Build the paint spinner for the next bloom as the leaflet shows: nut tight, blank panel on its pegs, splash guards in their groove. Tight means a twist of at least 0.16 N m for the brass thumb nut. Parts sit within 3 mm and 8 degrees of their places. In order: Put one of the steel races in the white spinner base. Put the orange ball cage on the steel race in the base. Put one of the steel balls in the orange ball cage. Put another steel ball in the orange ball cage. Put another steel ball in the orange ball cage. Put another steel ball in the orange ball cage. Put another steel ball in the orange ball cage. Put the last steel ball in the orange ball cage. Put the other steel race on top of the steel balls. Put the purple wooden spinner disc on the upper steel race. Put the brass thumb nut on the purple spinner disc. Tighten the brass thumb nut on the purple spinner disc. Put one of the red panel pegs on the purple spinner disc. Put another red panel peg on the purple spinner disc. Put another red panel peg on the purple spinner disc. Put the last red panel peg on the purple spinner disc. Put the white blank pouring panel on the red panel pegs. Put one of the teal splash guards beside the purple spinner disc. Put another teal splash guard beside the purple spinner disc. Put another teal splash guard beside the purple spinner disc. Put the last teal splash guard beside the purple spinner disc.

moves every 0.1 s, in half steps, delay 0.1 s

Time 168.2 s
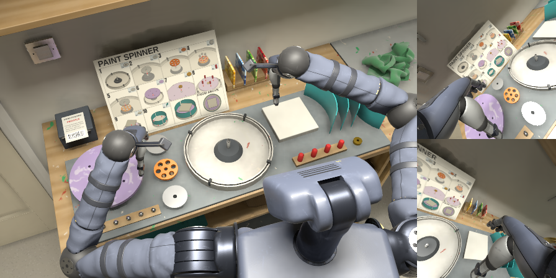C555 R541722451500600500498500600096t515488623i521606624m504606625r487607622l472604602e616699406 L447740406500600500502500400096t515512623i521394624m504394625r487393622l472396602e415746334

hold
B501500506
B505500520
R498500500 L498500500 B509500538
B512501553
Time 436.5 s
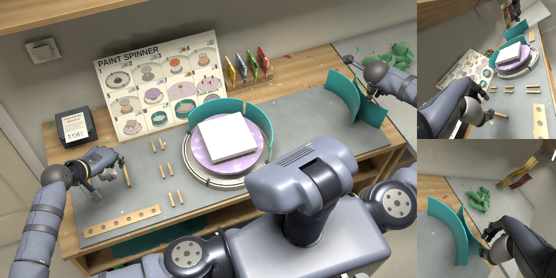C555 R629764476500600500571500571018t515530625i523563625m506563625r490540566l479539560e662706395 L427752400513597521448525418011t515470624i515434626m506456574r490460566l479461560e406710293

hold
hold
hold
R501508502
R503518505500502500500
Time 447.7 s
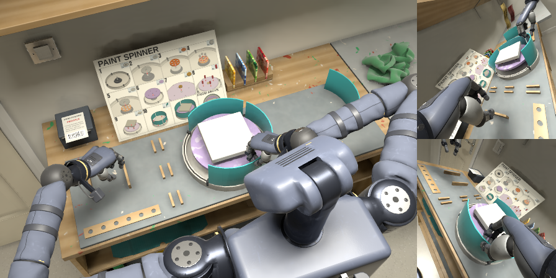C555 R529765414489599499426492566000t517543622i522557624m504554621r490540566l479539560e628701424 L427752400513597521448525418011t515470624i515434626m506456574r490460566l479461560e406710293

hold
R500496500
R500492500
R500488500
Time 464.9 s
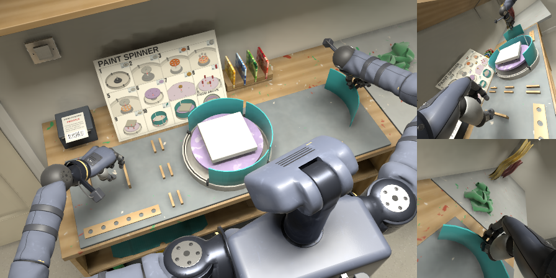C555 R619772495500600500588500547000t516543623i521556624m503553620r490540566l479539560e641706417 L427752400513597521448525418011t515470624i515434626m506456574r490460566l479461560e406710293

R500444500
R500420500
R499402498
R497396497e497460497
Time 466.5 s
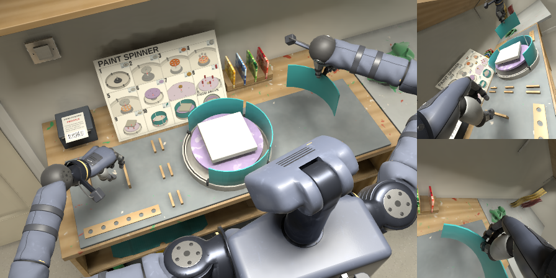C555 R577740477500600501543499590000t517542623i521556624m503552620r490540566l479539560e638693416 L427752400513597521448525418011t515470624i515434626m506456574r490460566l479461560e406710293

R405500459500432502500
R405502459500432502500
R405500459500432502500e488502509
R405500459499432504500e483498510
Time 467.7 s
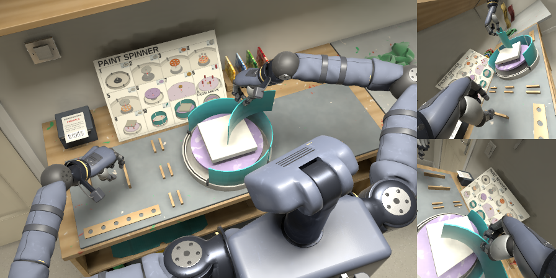C555 R518740451498600499415499553000t517542623i521556624m503552620r490540566l479539560e619695427 L427752400513597521448525418011t515470624i515434626m506456574r490460566l479461560e406710293

R404500461497432503500
R408502462500434502500
R414500464500440502500
R422500465500444502500
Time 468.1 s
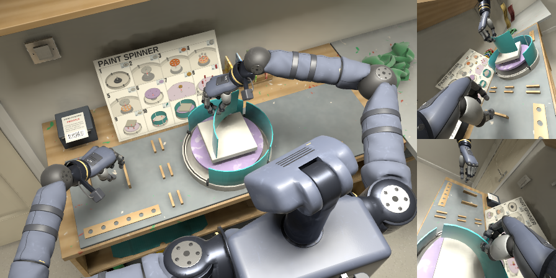C555 R498740443498600496400498506000t517542623i521556624m503552620r490540566l479539560e601700431 L427752400513597521448525418011t515470624i515434626m506456574r490460566l479461560e406710293

R431500470500450502500
R438500473500456502500e413514494
R448500478500462500500e425504489
R455500481500468500500
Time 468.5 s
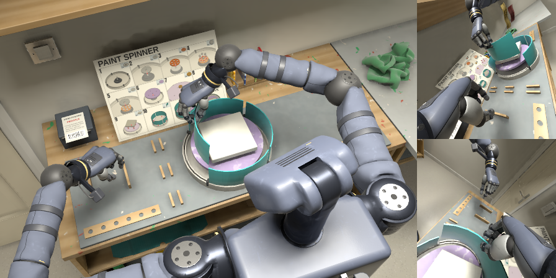C555 R481740436499600495406498466000t517542623i521556624m503552620r490540566l479539560e577705431 L427752400513597521448525418011t515470624i515434626m506456574r490460566l479461560e406710293

R464500486500476500500
R472500487500482500500
R483500492500486500500
R491498494500492500500
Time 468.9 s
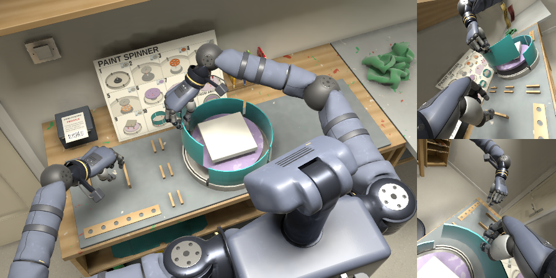C555 R474740433500600495413498451000t517542623i521556624m503552620r490540566l479539560e568706429 L427752400513597521448525418011t515470624i515434626m506456574r490460566l479461560e406710293

R497498497
hold
hold
R500504500500498498500
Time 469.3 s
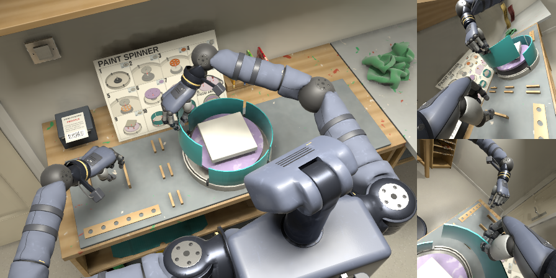C555 R473740432501600495415498448000t517542623i521556624m503552620r490540566l479539560e566706428 L427752400513597521448525418011t515470624i515434626m506456574r490460566l479461560e406710293

R500512500503498495500
R499526498504498493500
R500538498504498493500
R500552498
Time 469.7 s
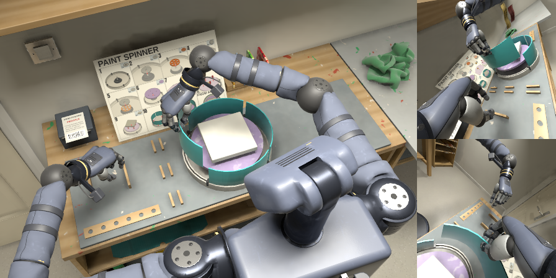C555 R472744432504600496415502447000t517542623i521556624m503552620r490540566l479539560e564707427 L427752400513597521448525418011t515470624i515434626m506456574r490460566l479461560e406710293

R500560498500500498500e504526501
R502556500e501520502
R502544500e504520501
R500530500
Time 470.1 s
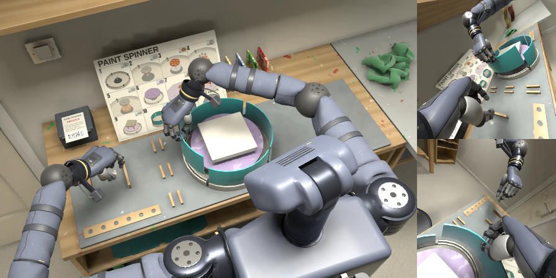C555 R473756432506600497415504447000t517542623i521556624m503552620r490540566l479539560e564712428 L427752400513597521448525418011t515470624i515434626m506456574r490460566l479461560e406710293

R500518500
R500510500
hold
R500502500
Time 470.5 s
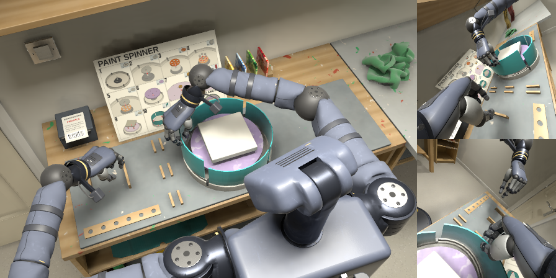C555 R473760432506600497415504447000t517542623i521556624m503552620r490540566l479539560e564714427 L427752400513597521448525418011t515470624i515434626m506456574r490460566l479461560e406710293

hold
hold
R500500498
hold
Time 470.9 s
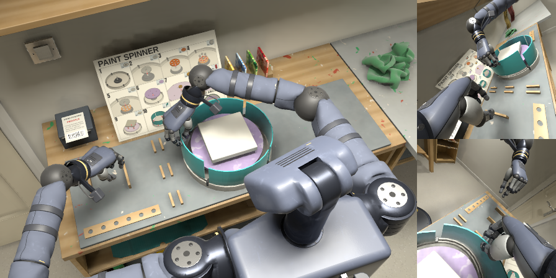C555 R472760432506600497415504447000t517542623i521556624m503552620r490540566l479539560e564714427 L427752400513597521448525418011t515470624i515434626m506456574r490460566l479461560e406710293

R502500500
hold
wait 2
R502500499
R504502499
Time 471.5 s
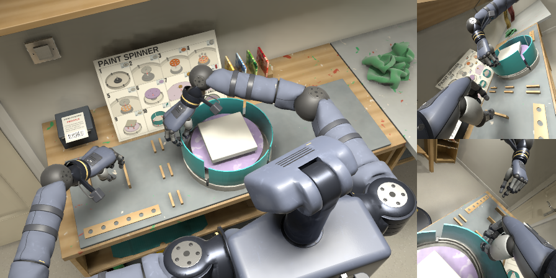C555 R473760432506600497415504447000t517542623i521556624m503552620r490540566l479539560e564714428 L427752400513597521448525418011t515470624i515434626m506456574r490460566l479461560e406710293

R504506501
R502506500
R502508500
R504508501
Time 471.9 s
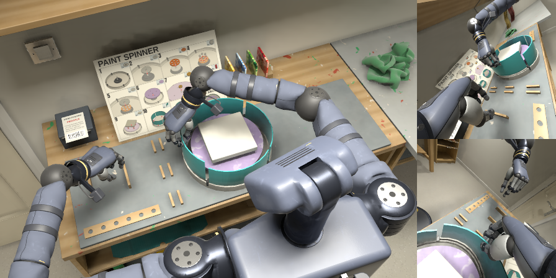C555 R473761432506600497415504447000t517542623i521556624m503552620r490540566l479539560e565715428 L427752400513597521448525418011t515470624i515434626m506456574r490460566l479461560e406710293

R506508501
R504506501
R504506501
R502504500
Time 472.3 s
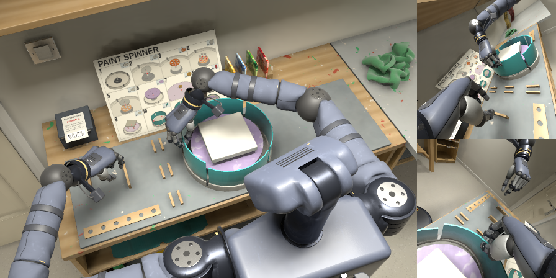C555 R474763432506600497415504447000t517542623i521556624m503552620r490540566l479539560e565716428 L427752400513597521448525418011t515470624i515434626m506456574r490460566l479461560e406710293

R500504498
R500506498
R500508500
R500510500
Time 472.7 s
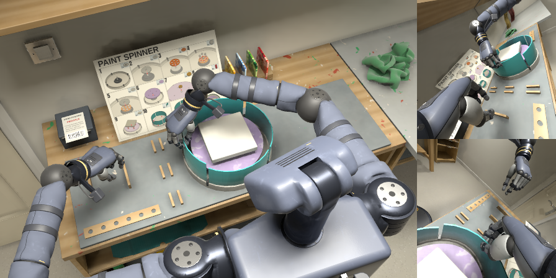C555 R474765432506600497415504447000t517542623i521556624m503552620r490540566l479539560e566717428 L427752400513597521448525418011t515470624i515434626m506456574r490460566l479461560e406710293

R500510500
R500510500
R500510500
R502510499
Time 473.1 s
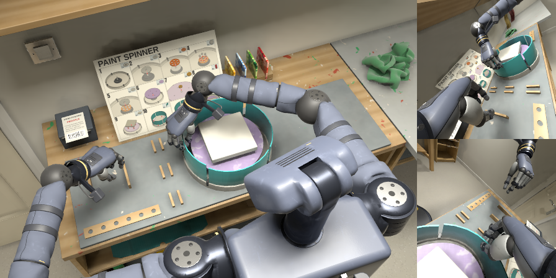C555 R474767432506600497415504447000t517542623i521556624m503552620r490540566l479539560e565719428 L427752400513597521448525418011t515470624i515434626m506456574r490460566l479461560e406710293

R502510499
R500508500
R500504500
hold
